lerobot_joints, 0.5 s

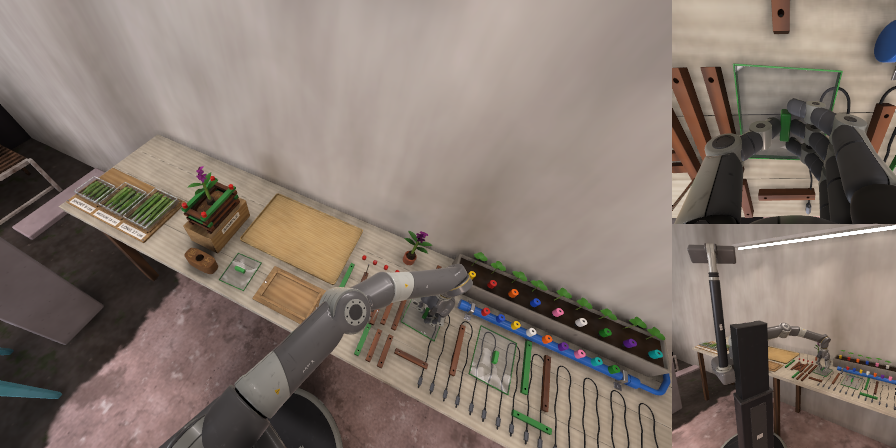R joints 80 86 -54 42 -97 -83 -109, -39 -741 34, 0 0 -100, -96 -29 0, 9, tips 0 -16 175, 30 12 176, 0 17 178, -30 14 176. Torso joints 835. Base. Camera -52 -163 1139, 39 -43 -81, -68 -73 6
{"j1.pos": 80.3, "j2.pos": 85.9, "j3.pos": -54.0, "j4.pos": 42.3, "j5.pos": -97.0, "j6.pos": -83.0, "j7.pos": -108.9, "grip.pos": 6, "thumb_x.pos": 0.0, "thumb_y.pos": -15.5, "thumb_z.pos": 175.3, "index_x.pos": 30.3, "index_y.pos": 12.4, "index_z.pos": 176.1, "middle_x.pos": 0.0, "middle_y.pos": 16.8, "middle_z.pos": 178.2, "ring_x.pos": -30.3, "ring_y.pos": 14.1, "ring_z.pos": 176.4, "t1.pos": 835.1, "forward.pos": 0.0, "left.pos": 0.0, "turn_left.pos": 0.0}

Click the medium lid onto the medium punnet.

{"j1.pos": 78.9, "j2.pos": 81.7, "j3.pos": -54.5, "j4.pos": 45.7, "j5.pos": -97.3, "j6.pos": -85.4, "j7.pos": -109.0, "grip.pos": 0, "thumb_x.pos": 0.0, "thumb_y.pos": -9.6, "thumb_z.pos": 172.8, "index_x.pos": 30.3, "index_y.pos": 11.2, "index_z.pos": 175.7, "middle_x.pos": 0.0, "middle_y.pos": 7.9, "middle_z.pos": 175.2, "ring_x.pos": -30.3, "ring_y.pos": 11.9, "ring_z.pos": 175.6, "t1.pos": 835.2, "forward.pos": 0.0, "left.pos": 0.0, "turn_left.pos": 0.0}
